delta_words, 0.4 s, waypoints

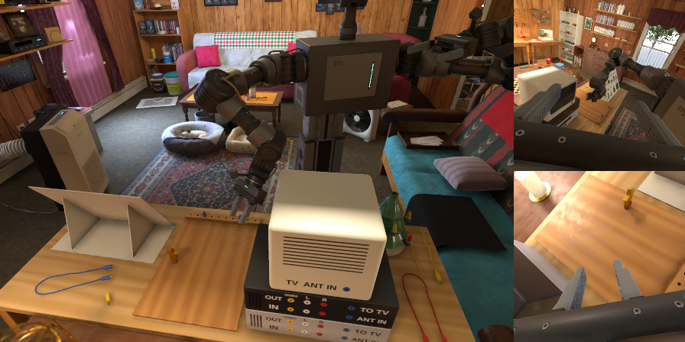R -87 673 762, -45 80 -40, -63 3 78, 42. L 492 209 934, -95 14 -29, -29 0 96, 110. Camera 1600, -2 54 84, 100 3 0

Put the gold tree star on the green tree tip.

R left 141 down 24 near 35 tipaway 1 cw 27 L right 0 tipaway 0
